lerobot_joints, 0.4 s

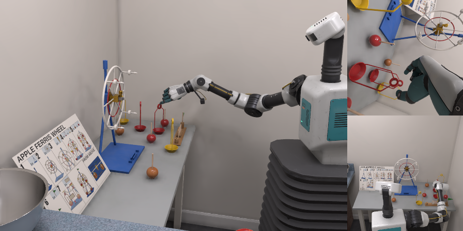R joints 35 53 80 64 -51 -83, 624 -589 198, 64 -51 -58, 62 78 0, 30, tips 15 16 124, 15 78 125, 7 44 74, -10 40 66, -22 39 60. Torso joints 258. Base. Camera 604 1148 738, -2 -94 -34, -100 0 4
{"j1.pos": 35.1, "j2.pos": 52.9, "j3.pos": 79.7, "j4.pos": 63.9, "j5.pos": -51.1, "j6.pos": -82.6, "grip.pos": 31, "thumb_x.pos": 15.0, "thumb_y.pos": 15.8, "thumb_z.pos": 124.3, "index_x.pos": 14.8, "index_y.pos": 78.0, "index_z.pos": 125.3, "middle_x.pos": 6.7, "middle_y.pos": 43.7, "middle_z.pos": 74.1, "ring_x.pos": -9.8, "ring_y.pos": 39.9, "ring_z.pos": 65.8, "little_x.pos": -21.6, "little_y.pos": 38.8, "little_z.pos": 59.5, "t1.pos": 257.8, "forward.pos": 0.0, "left.pos": 0.0, "turn_left.pos": 0.0}

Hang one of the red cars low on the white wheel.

{"j1.pos": 39.7, "j2.pos": 49.6, "j3.pos": 72.9, "j4.pos": 63.4, "j5.pos": -51.8, "j6.pos": -88.6, "grip.pos": 31, "thumb_x.pos": 15.1, "thumb_y.pos": 15.6, "thumb_z.pos": 124.3, "index_x.pos": 14.9, "index_y.pos": 78.0, "index_z.pos": 125.3, "middle_x.pos": 6.6, "middle_y.pos": 43.8, "middle_z.pos": 73.6, "ring_x.pos": -9.9, "ring_y.pos": 40.0, "ring_z.pos": 65.9, "little_x.pos": -21.4, "little_y.pos": 38.8, "little_z.pos": 59.6, "t1.pos": 257.8, "forward.pos": 0.0, "left.pos": 0.0, "turn_left.pos": 0.0}
